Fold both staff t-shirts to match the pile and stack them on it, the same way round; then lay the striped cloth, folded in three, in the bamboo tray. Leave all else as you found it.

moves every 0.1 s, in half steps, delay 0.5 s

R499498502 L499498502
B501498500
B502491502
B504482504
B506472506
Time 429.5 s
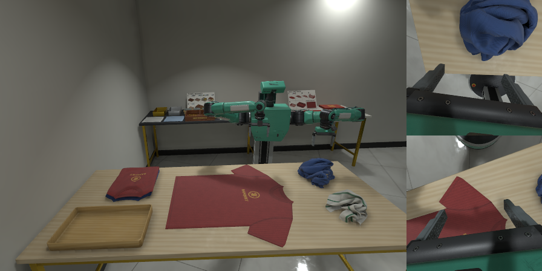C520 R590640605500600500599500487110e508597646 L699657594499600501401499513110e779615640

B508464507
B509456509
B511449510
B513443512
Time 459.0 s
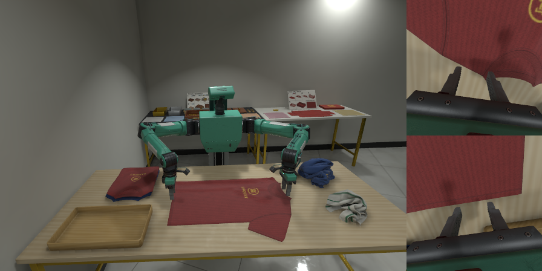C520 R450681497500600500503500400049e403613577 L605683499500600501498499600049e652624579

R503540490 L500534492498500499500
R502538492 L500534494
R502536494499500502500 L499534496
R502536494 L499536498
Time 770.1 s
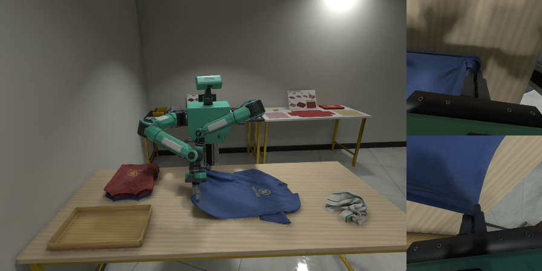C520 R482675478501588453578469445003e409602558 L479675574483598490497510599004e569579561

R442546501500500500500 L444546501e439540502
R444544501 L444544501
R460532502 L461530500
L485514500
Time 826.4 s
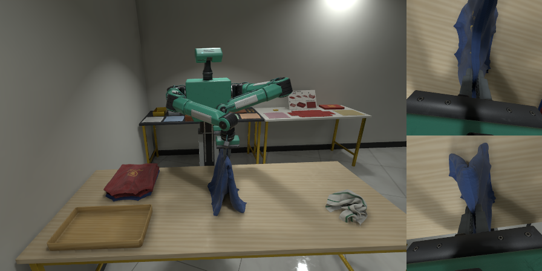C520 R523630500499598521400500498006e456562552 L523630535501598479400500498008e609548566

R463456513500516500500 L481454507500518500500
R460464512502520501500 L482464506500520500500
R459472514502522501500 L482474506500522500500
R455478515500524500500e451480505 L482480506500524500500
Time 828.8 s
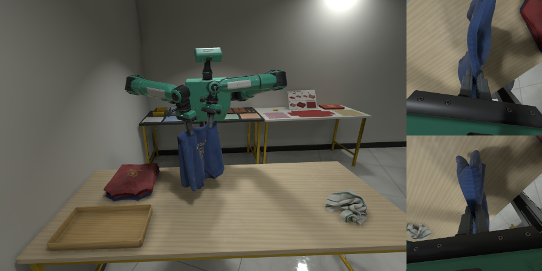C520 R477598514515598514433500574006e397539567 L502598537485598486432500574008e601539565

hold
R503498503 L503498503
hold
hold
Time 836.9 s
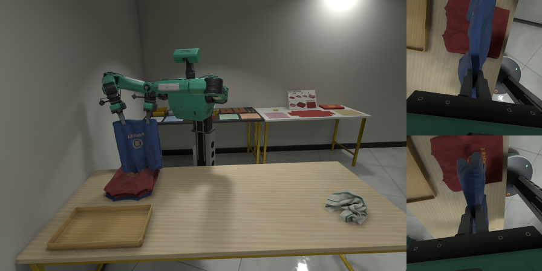C520 R374597565521598501498500600006e329538652 L410598566480598500498500600008e510541542

R482496445490500499500 L482496445490500499500
R482498445490502499500 L482496445489502501500
R483496448489502501500 L483494448489502501500
R484494450489500501500 L484492450489500501500e486494505
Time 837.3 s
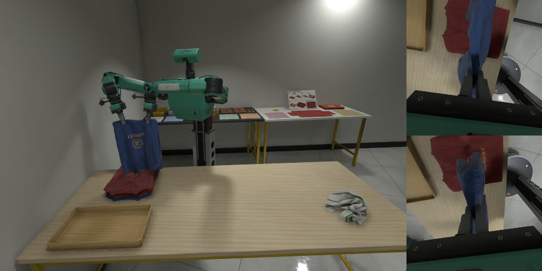C520 R374597565521598501498500600006e329538652 L410598566480598499498500600008e510541542

R483494448489500501500 L484492450489500501500
R485496446489500501500 L485494446489500501500
R486498444489500501500 L486496444489500501500
R488498445489502501500 L488498445489500501500
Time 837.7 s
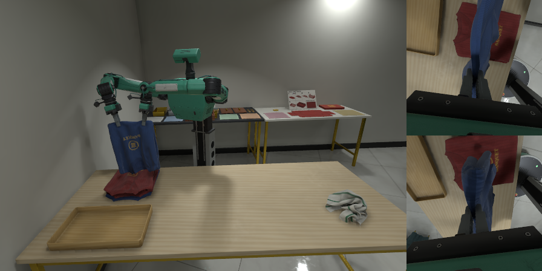C520 R370597555522597495498506600006e331539647 L406597556480598494498506600008e508542542

R490498445487502501500 L490498445489502501500
R492500446487500501500 L492498446488502499500
R494502447488500499500 L494500447488500499500e482502504
R496504445488500499500 L494504445487500501500e487502503
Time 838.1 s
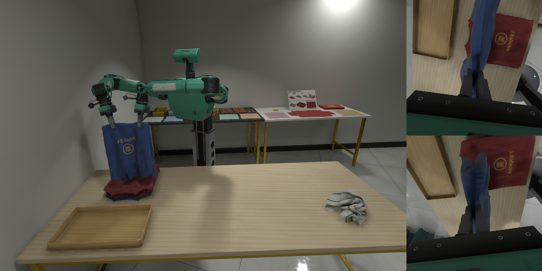C520 R366597544521597488498513599006e334541642 L402597545480597487498513599008e506541543

R496506445485500500500 L497506443485500500500
R499508444483500502500 L499508444483500502500
R502510445481502501500 L502510445481500501500
R503512451482502499500 L503510449482500499500
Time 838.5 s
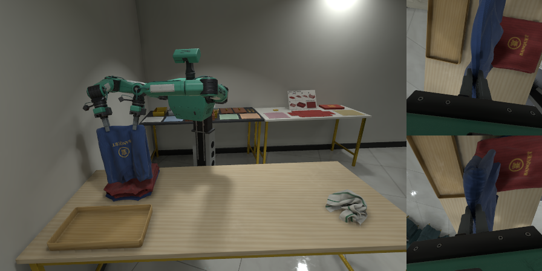C520 R364597532521596481498520598006e338544635 L400597533480596480499520598008e504542543

R502506469487500501500 L504506470
R503502490 L503502490496500501500
hold
hold
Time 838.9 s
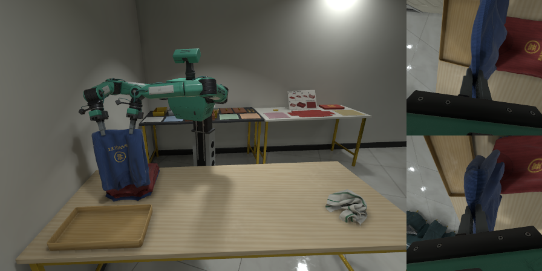C520 R362599518521593471498531595006e342547629 L398599519480593469498531595008e502542543

hold
L501496502498500499500
hold
hold
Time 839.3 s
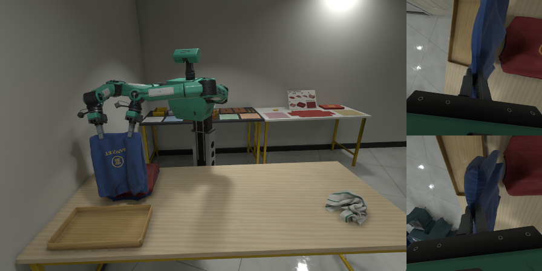C520 R363601512521591464498537593006e343550626 L398601513480591464498537593008e502544543

hold
hold
hold
hold
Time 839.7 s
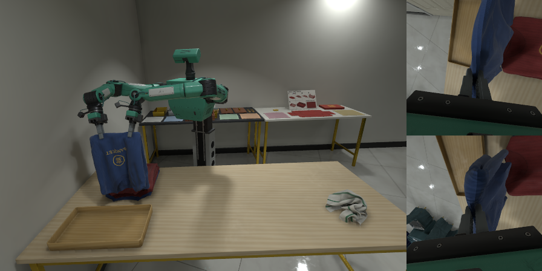C520 R363601512521591464498537593006e343550626 L399601513480591463498537593008e502543543

hold
hold
hold
hold
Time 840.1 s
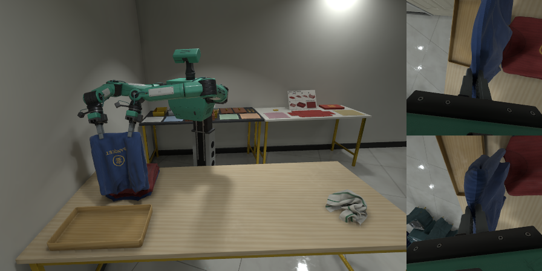C520 R363601512521591464498537593006e343550626 L398601513480591463498538593008e502543543

hold
hold
hold
hold
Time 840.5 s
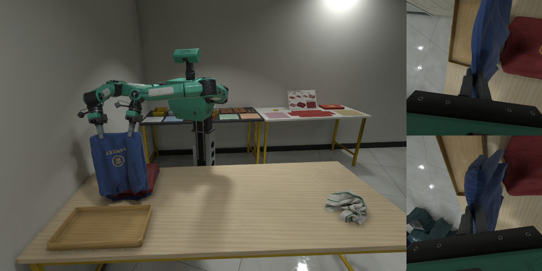C520 R363601512521591464498537593006e343550626 L398601513480591463498538593008e502543543

hold
hold
hold
hold
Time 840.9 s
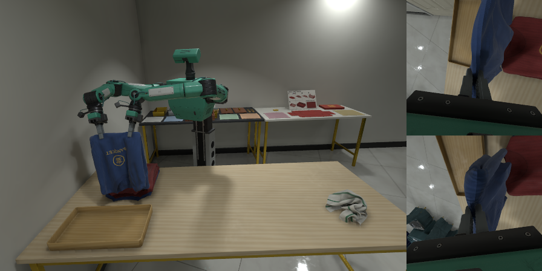C520 R363601512521591464498537593006e343550626 L398601513480591463498538593008e502543543

hold
hold
hold
hold
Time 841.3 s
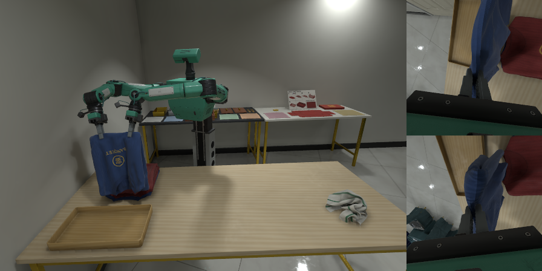C520 R363601512521591464498537593006e343550626 L398601513480591463498538593008e502543543

hold
R502514517 L502514515
R502530530 L502532530e494510498
R500538539 L500540537e494514498
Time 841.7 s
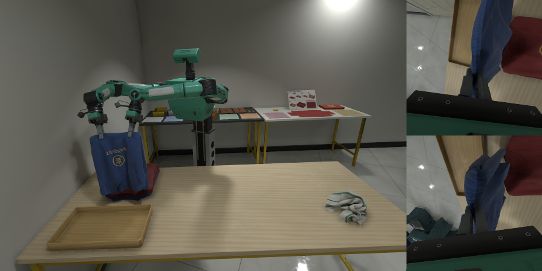C520 R363601512521591464498537593006e343550626 L398601513480591463498538593008e502543543

R500536539 L500538539e494514498
R500538539498500499500 L502538538e492518498
R502536538 L502536538e490516499
R502536538e481510524 L502536538e485516500
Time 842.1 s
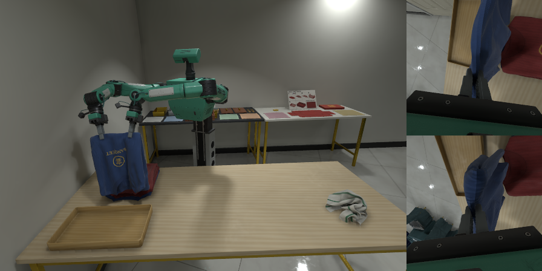C520 R363603514521591464498537593006e343550627 L399603515480591463498538593008e502544543

R502534538498500499500 L502536540498500501500
R500534539 L502534538
R499534541498500499500 L502534540498500499500
R502534540 L500534539496500499500
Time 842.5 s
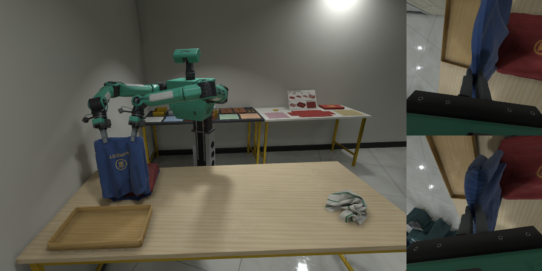C520 R362611522521591463498538592006e336553633 L398611523480591463498538593008e502546542

R502534540498500499500 L502536540
R500534539 L502536540
R502534540498500501500 L502534538498500499500
R502534540498500501500 L502534538e478516504
